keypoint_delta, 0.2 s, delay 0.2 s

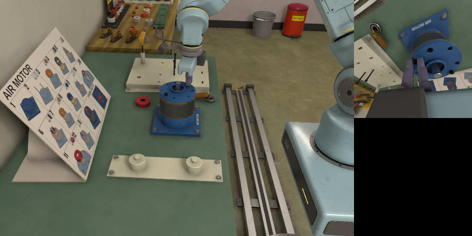R 47 460 851, 0 100 2, -24 2 -97, 8. Base. Camera 574, 1 58 81, 100 -2 0

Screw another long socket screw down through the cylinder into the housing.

R501502499507500487496500511 B500500500
